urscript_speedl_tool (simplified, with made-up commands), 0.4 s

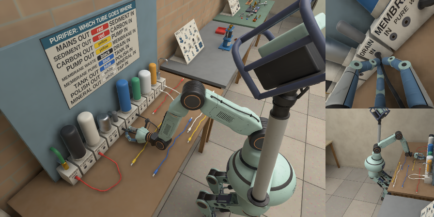R -208 925 796, -86 21 47, 25 97 1, 6, tips 0 -7 144, 10 9 146, -10 8 146. Base. Camera 1766, 0 68 73, 100 0 0

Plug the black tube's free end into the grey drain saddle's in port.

speedl(in_tool([0.000, 0.000, 0.000, 0.00, 0.00, 0.00]), a=5)
rq_move(190)
set_thumb([0.000, -0.078, 0.018])
set_index([0.003, 0.002, 0.002])
set_middle([-0.002, 0.001, 0.001])
set_base([-0.001, 0.000, 0.001])
